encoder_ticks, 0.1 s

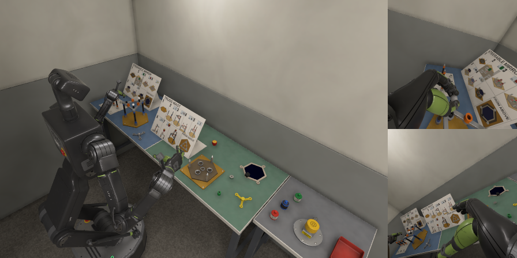R joints -14 39 73 122 -66 91 -132, 276 -381 376, 23 92 -31, 97 -25 0, 96, tips 15 -12 123, 21 106 124, 4 106 125, -13 107 122, -28 104 102. L joints 19 16 9 113 -27 -88 100, 523 457 222, 78 16 -61, 19 -98 -1, 10, tips 14 -31 125, 23 -53 125, 6 -59 125, -10 -42 59, -22 -41 54. Torso joints 440. Base. Camera -196 -995 1141, 57 54 -63, 71 -70 4
1885,2491,2874,3437,1292,3081,541,96,15,-12,123,21,106,124,4,106,125,-13,107,122,-28,104,102,2270,2231,2149,3339,1737,1052,3181,10,14,-31,125,23,-53,125,6,-59,125,-10,-42,59,-22,-41,54,440,0,0,2048

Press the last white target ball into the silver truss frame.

1885,2492,2874,3438,1292,3081,542,96,15,-12,123,21,106,124,4,106,125,-13,107,122,-28,104,102,2256,2213,2133,3338,1721,1067,3195,0,13,-36,123,23,-52,125,6,-55,125,-10,-42,60,-21,-41,55,440,0,0,2048
